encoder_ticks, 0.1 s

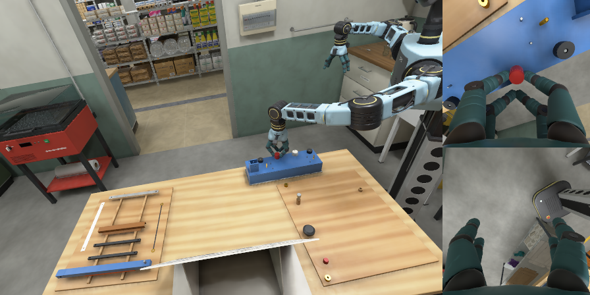R joints 110 87 -96 125 -81 101 69, 362 -341 239, 0 0 -100, -87 50 0, 112, tips 19 -66 131, 19 66 131, -19 66 131, -19 -66 131. L joints 85 53 -96 73 -90 79 23, 550 361 89, 0 0 -100, 100 6 0, 17, tips 19 17 130, 19 -16 131, -19 -6 130, -19 5 130. Torso joints 718. Base. Camera 361 1186 770, 41 -69 -60, -90 -41 -14
3298,3035,960,3475,1131,3196,2838,112,19,-66,131,19,66,131,-19,66,131,-19,-66,131,3011,2651,959,2876,1024,2949,2312,17,19,17,130,19,-16,131,-19,-6,130,-19,5,130,718,0,0,2048

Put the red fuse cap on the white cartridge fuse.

3297,3035,959,3476,1129,3195,2838,112,19,-66,131,19,66,131,-19,66,131,-19,-66,131,3022,2679,941,2914,1029,2943,1877,3,19,3,125,19,7,120,-19,13,119,-19,-14,119,719,0,0,2048
